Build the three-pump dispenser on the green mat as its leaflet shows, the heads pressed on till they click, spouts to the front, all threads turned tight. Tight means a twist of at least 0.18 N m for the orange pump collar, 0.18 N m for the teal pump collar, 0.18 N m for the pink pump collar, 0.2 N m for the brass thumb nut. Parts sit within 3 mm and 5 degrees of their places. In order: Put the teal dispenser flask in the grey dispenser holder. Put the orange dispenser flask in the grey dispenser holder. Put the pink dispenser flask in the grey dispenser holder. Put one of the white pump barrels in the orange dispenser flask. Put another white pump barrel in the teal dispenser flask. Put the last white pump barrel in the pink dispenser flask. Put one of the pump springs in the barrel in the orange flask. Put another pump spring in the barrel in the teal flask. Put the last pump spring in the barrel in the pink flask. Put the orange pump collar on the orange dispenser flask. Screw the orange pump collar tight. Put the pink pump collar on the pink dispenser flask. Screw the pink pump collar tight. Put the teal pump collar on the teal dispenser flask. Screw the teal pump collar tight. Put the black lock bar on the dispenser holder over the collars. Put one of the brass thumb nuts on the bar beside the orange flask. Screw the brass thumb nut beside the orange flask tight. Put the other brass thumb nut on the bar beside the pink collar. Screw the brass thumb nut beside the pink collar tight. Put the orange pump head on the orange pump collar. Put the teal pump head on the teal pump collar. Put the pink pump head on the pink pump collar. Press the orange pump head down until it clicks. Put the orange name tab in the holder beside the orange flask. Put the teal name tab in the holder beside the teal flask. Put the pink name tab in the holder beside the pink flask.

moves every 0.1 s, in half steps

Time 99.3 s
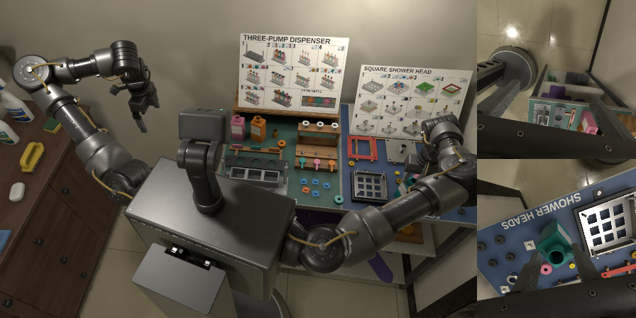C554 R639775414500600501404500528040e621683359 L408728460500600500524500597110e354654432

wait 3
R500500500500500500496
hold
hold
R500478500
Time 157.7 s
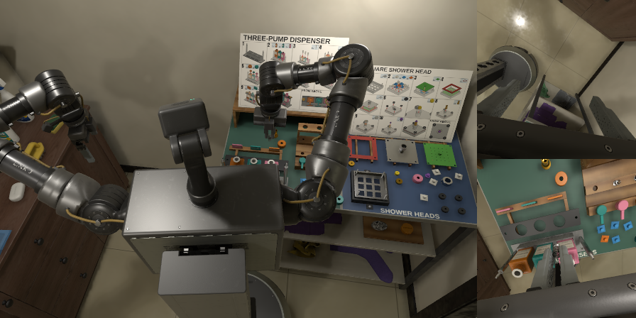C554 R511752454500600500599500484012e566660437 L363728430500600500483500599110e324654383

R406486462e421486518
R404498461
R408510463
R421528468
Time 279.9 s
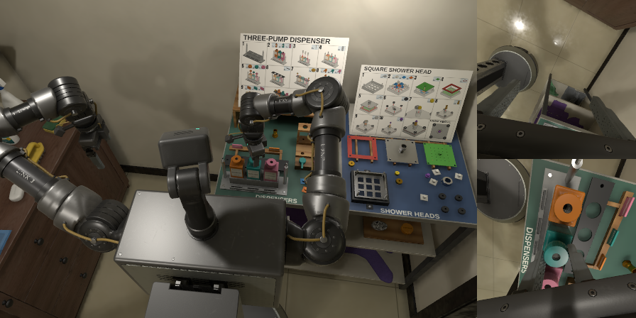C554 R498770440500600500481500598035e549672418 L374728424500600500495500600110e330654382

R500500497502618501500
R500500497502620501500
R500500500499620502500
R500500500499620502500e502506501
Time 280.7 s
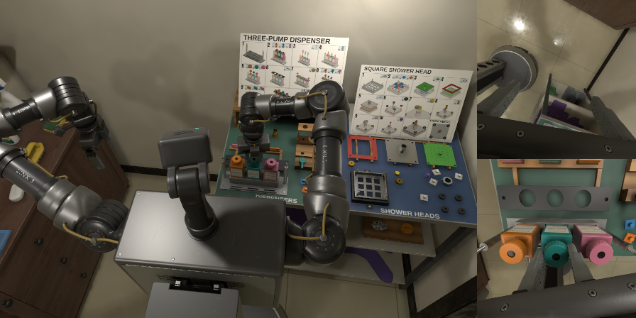C554 R498770439500600500600500497035e551677419 L374728423500600500495500600110e330654382

R498498499499622502500e500500500
R500500500499620502500
R498500499499620502500e500498500
R498500499500620500500e500498500
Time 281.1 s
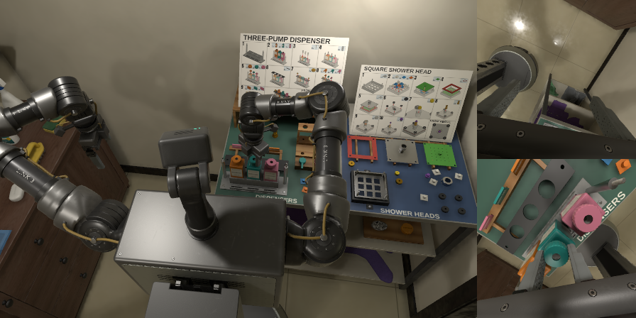C554 R498770439500600500560500420035e551677419 L374728424500600500495500600110e330654382

R500498500500620500500e500500500
R500500500499620502500e501496498
R500500500499620502500
R500498500500620500500e500498500
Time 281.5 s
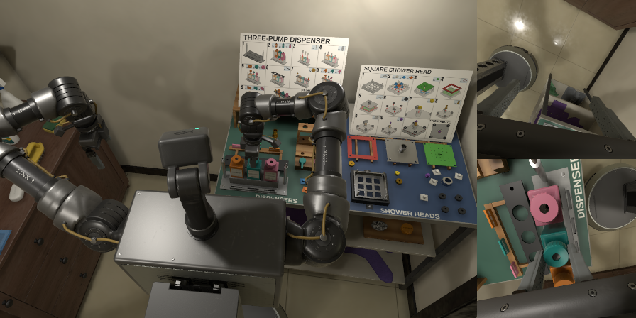C554 R498770440499600500475500403035e551678419 L374728424500600500495500600110e330654382

R500498500499620502500e498494499
R500500500499622502500
R500500500499616502500e500502500
R500500500499594502500
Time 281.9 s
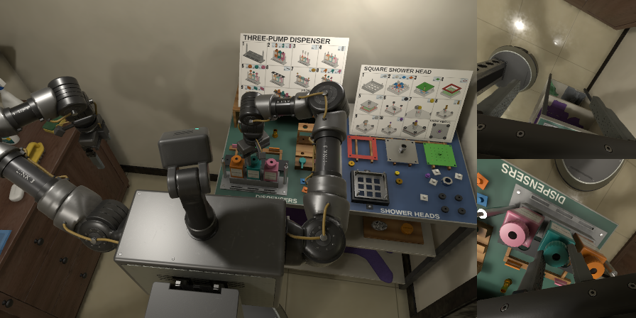C554 R498770440499600501410500455035e551678419 L374728424500600500495500600110e330654382

R501498498499566502500
R500500497499536502500e500502500
R498500499
hold
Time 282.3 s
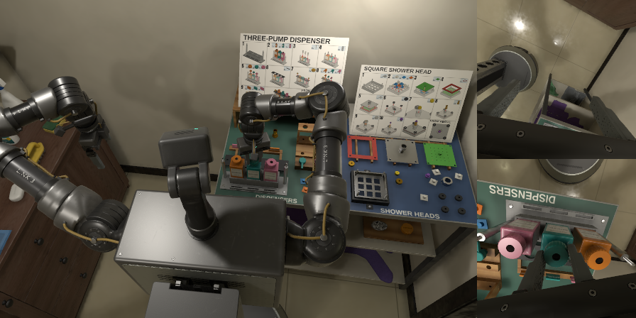C554 R498770440499600500403499477035e551678419 L374728424500600500495500600110e330654382

R500498500500500500500
hold
R501498498500500500510
R501500498500500500509
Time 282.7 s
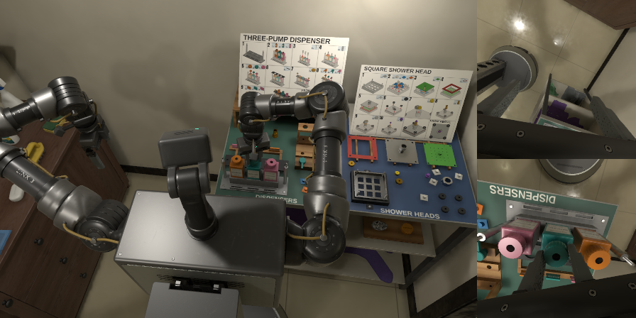C554 R498770440500600501403500477036e551677419 L374728424500600500495500600110e330654382

hold
R500500500
R500500500500494500500
R500500500500460500500
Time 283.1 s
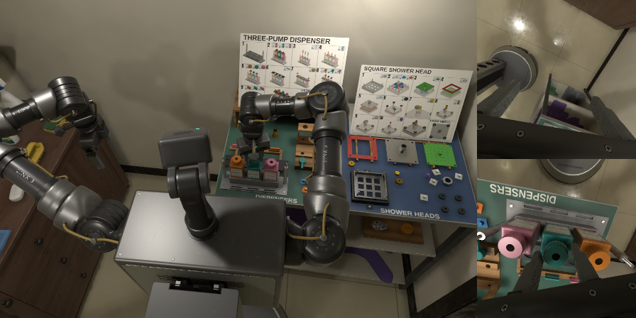C554 R498770440499600500404500472044e551677419 L374728423500600500495500600110e330654382

R500500500500420500500
R498498499500394500500
R500498497500384500500e491474496
R501500498501380498500
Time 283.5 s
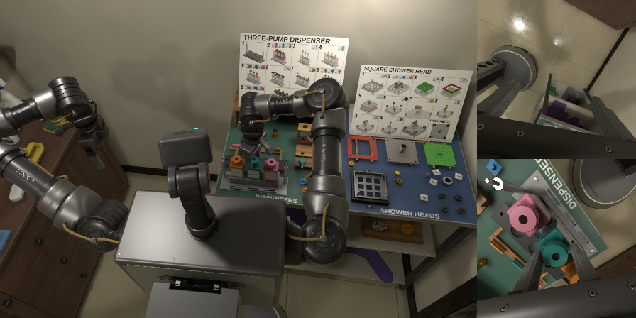C554 R498770440500600500453500412044e550674419 L374728424500600500495500600110e330654382

R500500500503380500500
R501500498500382500500e489474494
R501500498500382500500
R500498500500380500500
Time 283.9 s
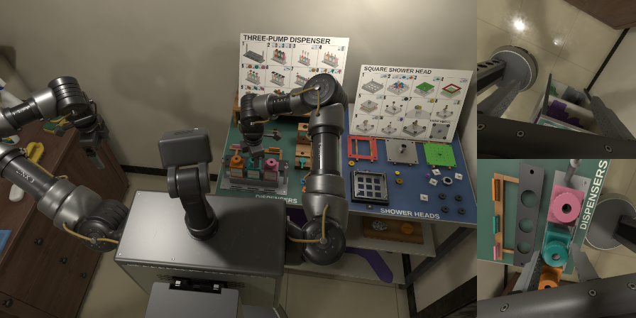C554 R498770439499600500538500408044e547669418 L374728424500600500495500600110e330654382

R500498500500378500500e485474494
R500500500502380501500
R502500501503380500500
R503500500501380498500
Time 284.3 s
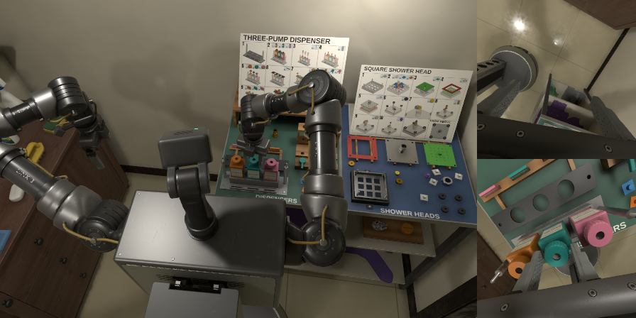C554 R498770440500600501596501472044e544664416 L374728423500600500495500600110e330654382

R501500498500380500500e494492498
R500500500500378500500e504504501
R500500500502380501500
R500500500502382501500e503502500
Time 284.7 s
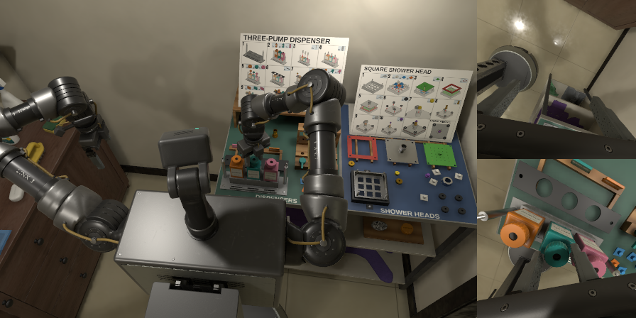C554 R498770440499600500581501558044e543663416 L374728424500600500495500600110e330654382

R500498500501382498500
R500500500501380498500e502504501
R500498500500382500500
R502500501500396500500e502502501
